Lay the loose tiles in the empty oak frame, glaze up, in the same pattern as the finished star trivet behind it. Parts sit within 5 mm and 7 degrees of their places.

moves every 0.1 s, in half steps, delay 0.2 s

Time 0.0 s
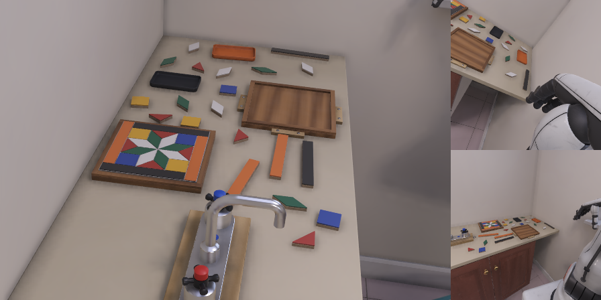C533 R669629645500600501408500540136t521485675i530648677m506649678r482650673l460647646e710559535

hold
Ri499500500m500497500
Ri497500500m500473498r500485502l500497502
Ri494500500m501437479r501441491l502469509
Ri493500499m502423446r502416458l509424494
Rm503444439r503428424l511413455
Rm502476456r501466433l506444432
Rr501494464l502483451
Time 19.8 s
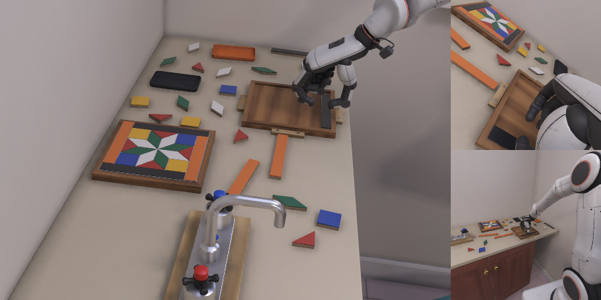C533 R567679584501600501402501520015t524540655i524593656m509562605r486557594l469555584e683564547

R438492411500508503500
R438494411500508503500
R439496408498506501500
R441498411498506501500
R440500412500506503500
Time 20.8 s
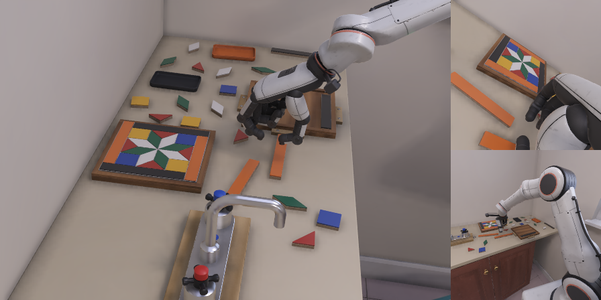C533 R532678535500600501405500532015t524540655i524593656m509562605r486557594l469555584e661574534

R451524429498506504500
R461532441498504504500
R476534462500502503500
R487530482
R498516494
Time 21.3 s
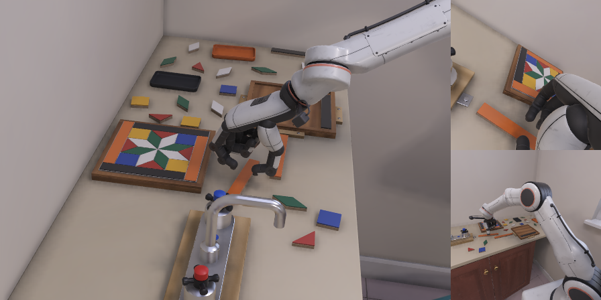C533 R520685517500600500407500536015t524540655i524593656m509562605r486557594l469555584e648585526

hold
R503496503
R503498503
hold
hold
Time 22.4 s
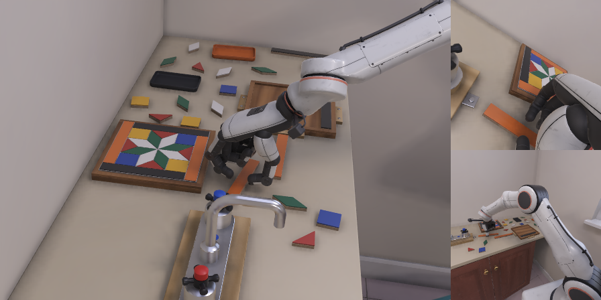C533 R519688517499600500407499536015t524540655i524593656m509562605r486557594l469555584e647586525

R501500502
R501504504
R501508504500502500500
R503510503
R503508500
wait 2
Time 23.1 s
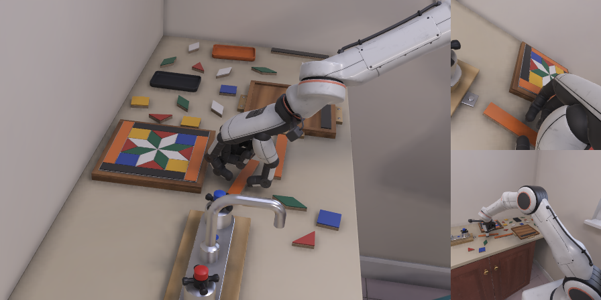C533 R519690517499600500407500537015t524540655i524593656m509562605r486557594l469555584e646587525

hold
Rt500505500i500495500
hold
hold
Rt500502500i501495500
Ri501495500
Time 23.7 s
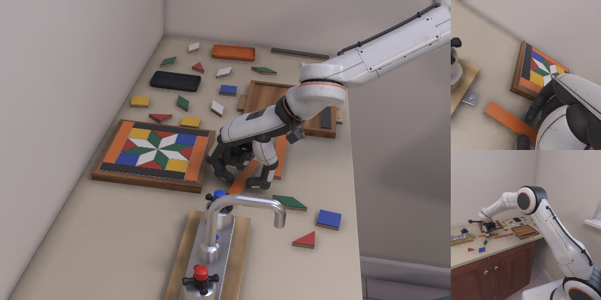C533 R519690517499600500407499537009t524545655i525589657m509562605r486557594l469555584e646587525

Rt500502500i501495500
Rt500499500i500499500
Rt500504497i500495497m500500498r500500498l501500499
Rt501510495i502490494m500500495r500500496l501501496
Rt502514494i503486493r500500496
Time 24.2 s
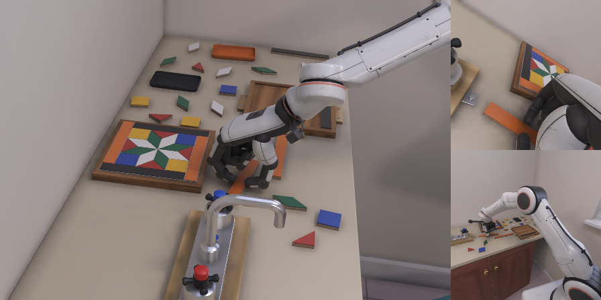C533 R519690517499600500407499537007t524545655i525585657m509562604r486557593l470555584e646587525

R503492500m500500495r500500496l501501496
R503486500t501516494i502485493m500500496r500500496l501501497
R505470506500502500500m500500496r500501496l501501497
R508454516500508500500m500500496r500501496l500501497
R515448534500518500500t502516493m500500496r500501496l500501497
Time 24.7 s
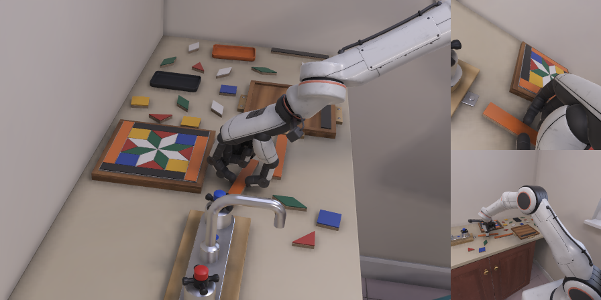C533 R519688517500600500407500537007t524545655i526585657m509562597r486557587l470557578e647586525

R522456552500530500500m500500496r500501496l500501497
R529468562500536500500m500501496r500501496l500501497
R528476565500538500500
R528484565502538499500m500502498r499502498l500501498
R528490565502538499500
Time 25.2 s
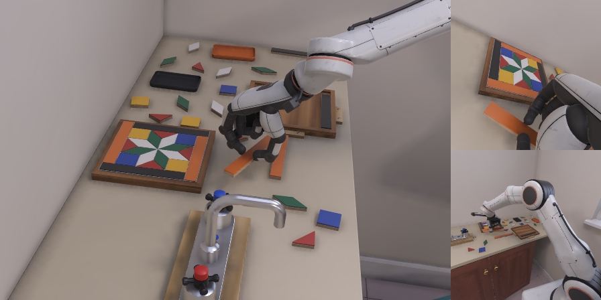C533 R525678531498600499420499561007t525545655i525585657m509563591r486558581l469559574e652581528

R530492564502538499500
R530492564502538499500m500500499r500502499
R528494565502538499500
R528496568502538499500
R528498565502538499500
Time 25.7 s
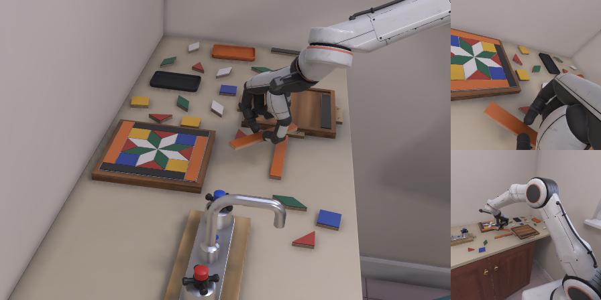C533 R532676548498600499447500585008t525545655i525585657m509564589r486561580l469559572e653580531

R528500565502538499500
R530502564500538497500
R530504567500538497500
R530506567502538499500
R530510567502538499500
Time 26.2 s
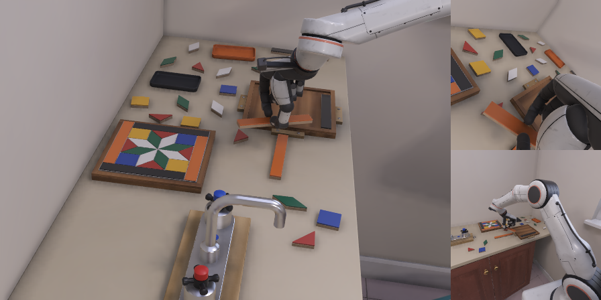C533 R539677565499600499479501598008t525545655i525585657m509564589r486561579l469559572e651582535

R527512561502536499500
R525516555502532499500
R520520543502524499500
R514524530502516499500
R508522516502510499500
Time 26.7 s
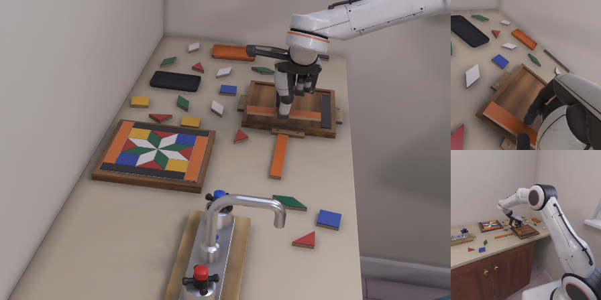C533 R546681581499600500511500599008t525545655i525585657m509564589r486561579l469559572e647586540

R505510506500504500500
hold
hold
hold
R501498502
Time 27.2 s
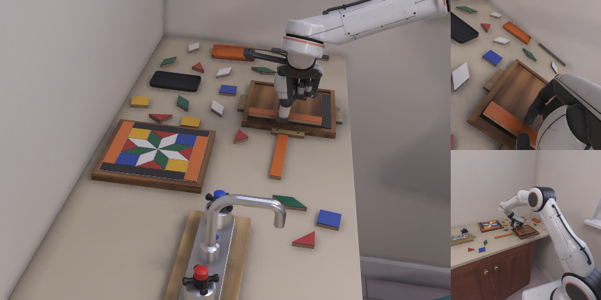C533 R547684582499600500514500599008t525545655i525585657m509564589r486561579l469559572e645587541

R501498504499498498500
R503500503
R503504503
R503510500
R503514500
R502510499
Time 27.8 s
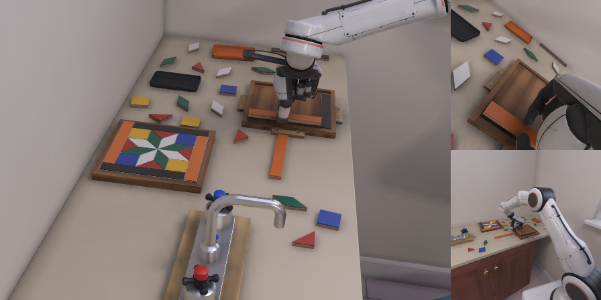C533 R547686583500600499513501599008t525545655i525585657m509564589r486561579l469559572e645588541

R500506497t501512494i502489494
Rt500504498i501496498
Rt500499500i500501500
Rt500498500
R501498502t500497500i499502500
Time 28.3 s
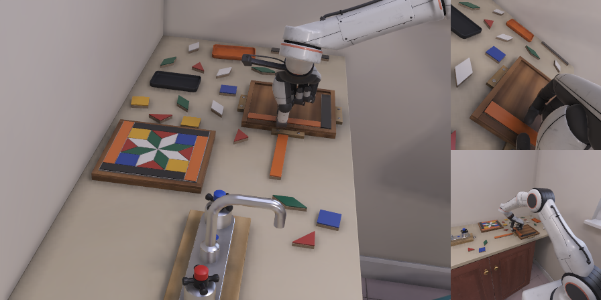C533 R546688582500600499513501599008t525545655i525585657m509564589r486561579l469559572e644589541

Rt500496500i499506500m500499503r500499502l500499502
Rt500496500i499507500m500499508r500496505l501497504
R503498500t500498500m500499508r500497509l501496506
Rm500500509r500499506l501498507
Ri500500499m500500508r500499504
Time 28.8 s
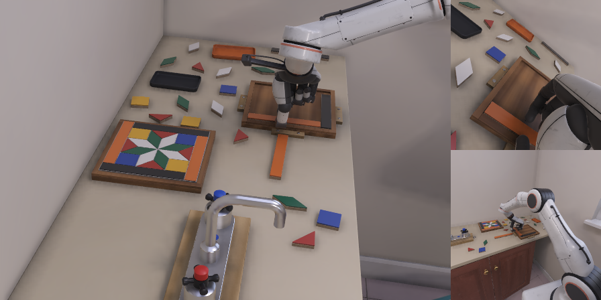C533 R546688582500600499513501599015t525540655i524592657m509562596r486558585l469556576e644589541

Rm500499507r500500503l501500503
Rl500500502
Rm500500502r500500503l500500503
Rr500500503
Rr500500503l501500502
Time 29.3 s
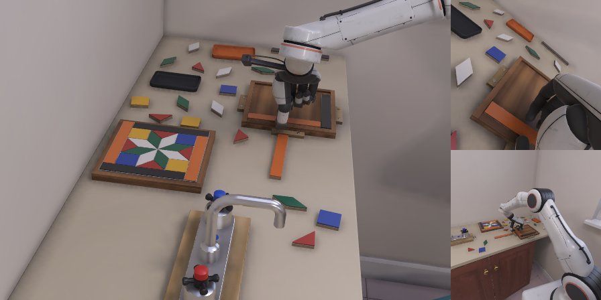C533 R546688582500600499513501599015t525540655i524593656m509561604r486558590l469556582e644589541

R503496500m500500501
R501488502
R502478499t500497500i500503500
R506468485t499492500i499508500
R509460464
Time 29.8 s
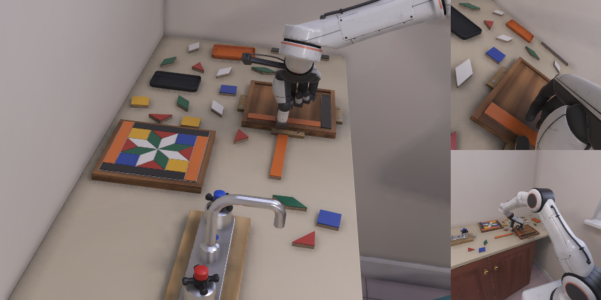C533 R546686582500600499513501599016t525540655i524593656m509561605r486558593l470556584e644588541

R514464433500502500500
R518472409500506500500
R521482397500506500500
R520488400502506499500
R520492400499506498500
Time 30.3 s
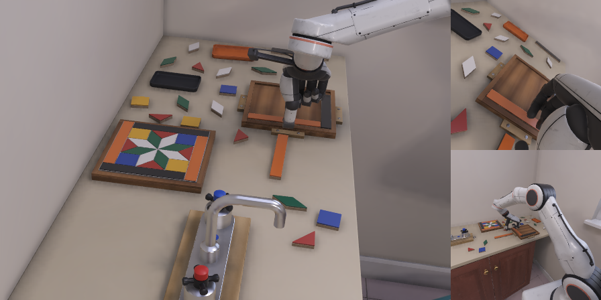C533 R549678563499600500516500599027t524533655i523601656m509562606r486558593l470556584e648584533

R521494397499504498500
R521496394499504498500
R519498395499506498500
R519502395497506500500
R521504397497504500500
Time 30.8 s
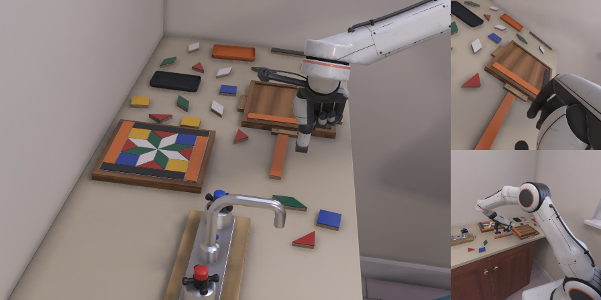C533 R554676535499600501521500598027t524533655i523601656m509562606r486558593l470556584e649584522

R521506397499504498500
R521510397499506498500
R521514397497506500500
R520518400497504500500
R518526412499504498500
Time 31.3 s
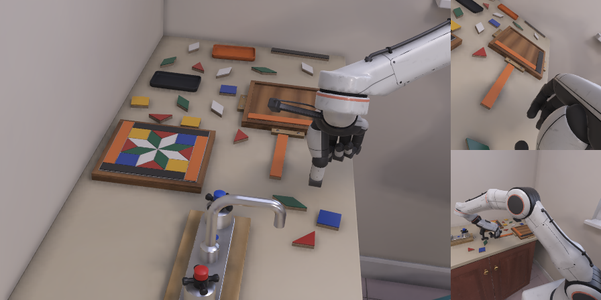C533 R559679507499600500526500597027t524533655i523601656m509562606r486558593l470556584e648589511

R515534430
R508536457497502500500
R506532479
R503518495
R503504500498500501500
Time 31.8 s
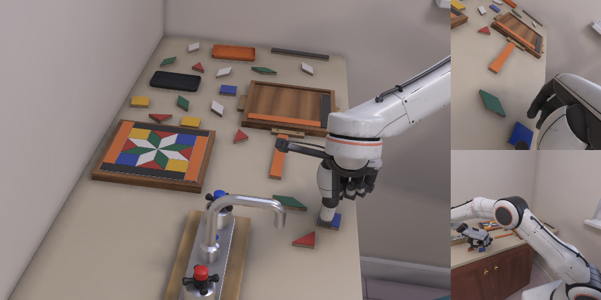C533 R561687491500600500529500596027t524533655i523601656m509562606r486558593l470556584e646596503

hold
hold
R501508502
R501518502t500506500i500497500
R504514502t501509500i501495500
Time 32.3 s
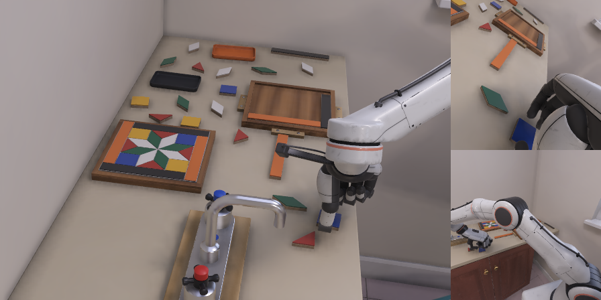C533 R561689491499600500528500596027t524533655i523600656m509562606r486558593l470556584e646597503

R504502502i501495500
Rt500501500i500495500
Rt500500499i500497499m500500499
Rt500505497i501492497m500500496r500500497l500500497
Rt501512495i502489495m500499495r500500496l501500496
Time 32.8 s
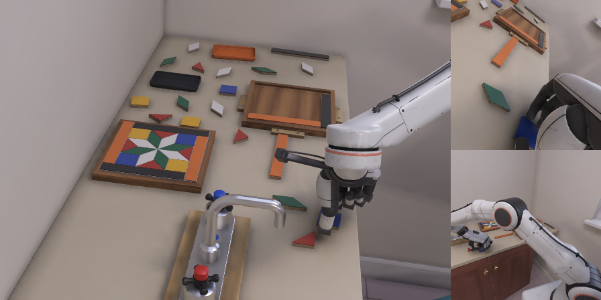C533 R561691491499600500529500596020t524537656i524596657m509562605r486558593l470556584e645597503

Rt501513495i502488495m500500495r500500496
Rt501515495i502487495m500500495r499500496l501501496
R501490502m500500495r499500496
R503480503m500500496r500501496l501501497
R503464516m500500496r500501496l500501497
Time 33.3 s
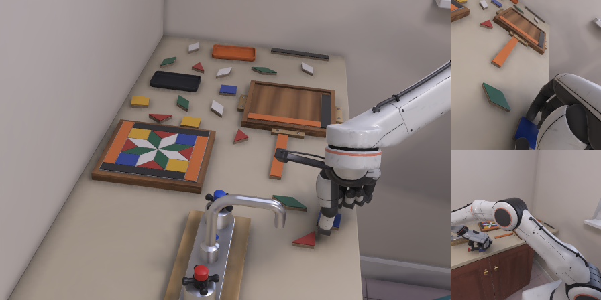C533 R561690491499600500528500596020t524538655i524596657m509561597r486557586l470557578e645597503

R504452533m500500496r500501496l500501497
R504452564500498500500m500500496r500501496l500501497
R505460593500496500500m500501496r500501497l500501497
R506472607500496500500
R506478607502496499500m500502498r499502498l500501498
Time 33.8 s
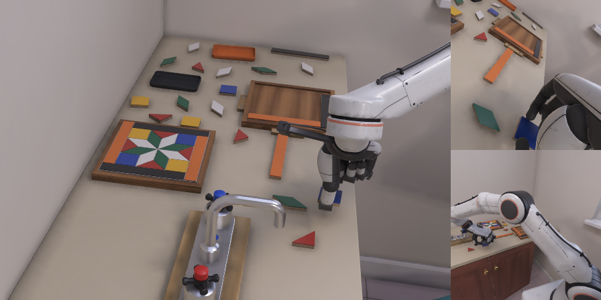C533 R562680504499600499527501596020t524538655i524596657m509562591r486559581l469558574e650588510

R506486610502496499500
R504490611503496500500
R506494613501494502500
R506494610
R506496613503496500500
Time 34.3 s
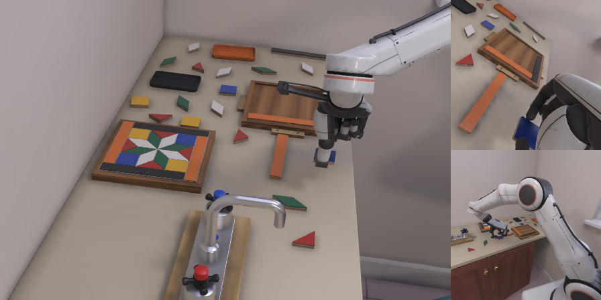C533 R563677536499600499522501598021t524538655i524596657m509564589r486560580l469559572e656579523

R504498611503496500500
R505502608503496500500
R506502610503496500500
R506506610503494500500
R506508610
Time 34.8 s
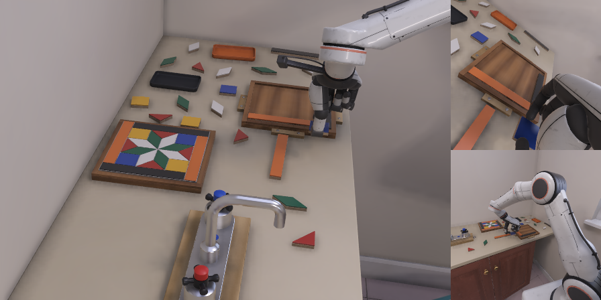C533 R564677563500600499518501598021t524538655i524596657m509564589r486560580l469559572e659575534

R504514598501496502500
R504518583
R505522556501498502500
R503522531
R502514514
